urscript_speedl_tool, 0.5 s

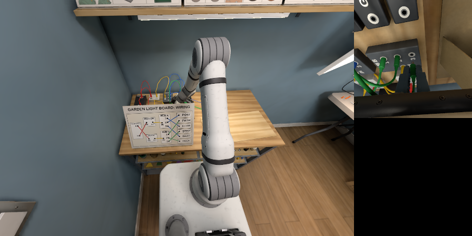R -45 675 583, -53 85 3, -6 1 -100, 11. Base. Camera 772, 0 80 59, 100 0 0

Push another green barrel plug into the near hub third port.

speedl(in_tool([0.021, -0.001, 0.031, 0.00, 0.00, 0.00]), a=5)
rq_move(255)
set_base([0.000, 0.000, 0.000])
